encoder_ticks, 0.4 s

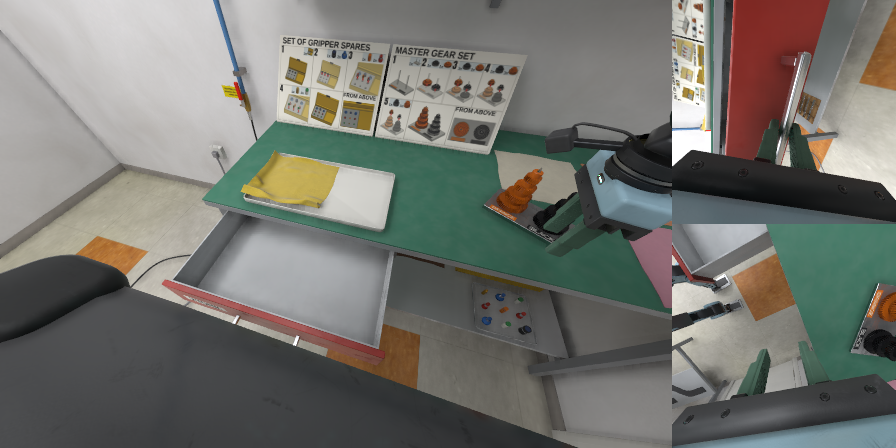R joints 118 50 -76 107 95 -104 -22, 483 -249 1018, 0 0 -100, 99 -17 0, 41. L joints 60 48 -131 131 -56 -105 26, 235 225 726, 89 0 -46, -46 0 -89, 16. Torso joints 407. Base. Head 17 52. Camera 186 23 1306, 59 18 -78, 30 -96 0
3390,2612,1179,3269,3130,868,1800,41,2727,2595,556,3542,1412,849,2343,16,407,0,0,2048,2244,2634

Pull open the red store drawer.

3390,2613,1179,3270,3130,868,1801,41,2707,2591,550,3543,1396,835,2341,0,407,0,0,2048,2244,2634
